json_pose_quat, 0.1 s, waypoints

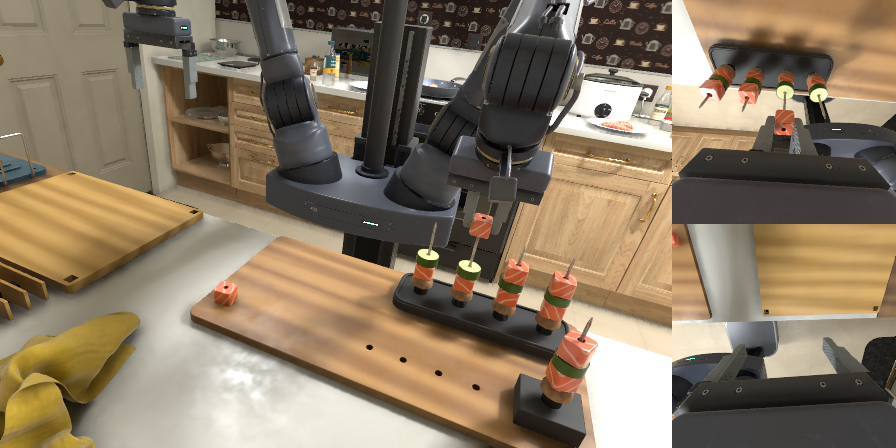R 331 -339 261, 0 0 -100, 0 -100 0, 110. L 418 268 178, -41 2 -91, -6 -100 0, 26. Base. Camera 976 228 421, -85 -26 -46, -34 94 9
{"right": {"position": [0.331, -0.339, 0.261], "rotation": [0.000, 1.000, 0.000, -0.001], "gripper": 0.110}, "left": {"position": [0.418, 0.268, 0.178], "rotation": [0.005, -0.978, 0.028, 0.207], "gripper": 0.026}, "base": [0.000, 0.000, 0.000]}

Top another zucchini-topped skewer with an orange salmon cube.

{"left": {"position": [0.419, 0.268, 0.160], "rotation": [0.005, -0.978, 0.024, 0.207], "gripper": 0.025}}
